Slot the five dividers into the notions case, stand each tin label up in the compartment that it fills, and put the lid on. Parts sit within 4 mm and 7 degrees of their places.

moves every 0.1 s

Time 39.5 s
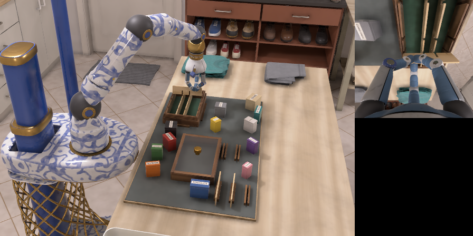C534 R521733659500600502424499565000t500494645i505503645m491506646e469642602

R502504500
R501504500
R500504500
R500505499
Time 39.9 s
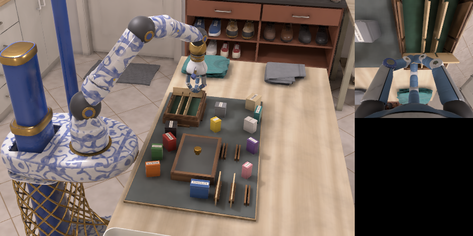C534 R521735659499600503424498565000t500494645i505503645m491506646e470643602

R500506500
R499506500
R499506500
R500505499
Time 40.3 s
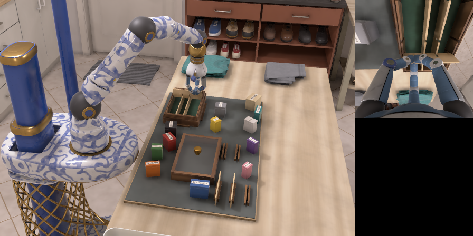C534 R521737659499600503424498565000t500494645i505503645m491506646e471644603

R500505500e499501503
R500505500e499501503
R499506500e500501502
R500506499
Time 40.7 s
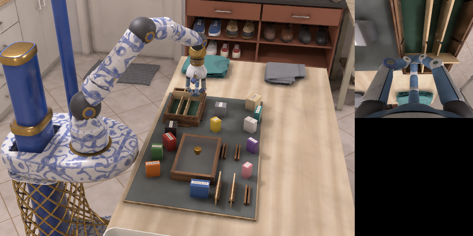C534 R521740659499600503424498565000t500494645i505503645m491506646e471644604

R500505500
R500505500
R500506500
R500506500
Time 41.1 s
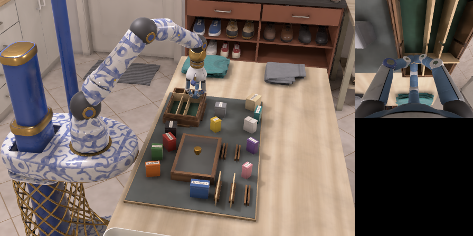C534 R521742659499600503424498565000t500494645i505503645m491506646e471645604

R500505500
hold
hold
R500500500
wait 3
Rt500510494i487493491m514492491
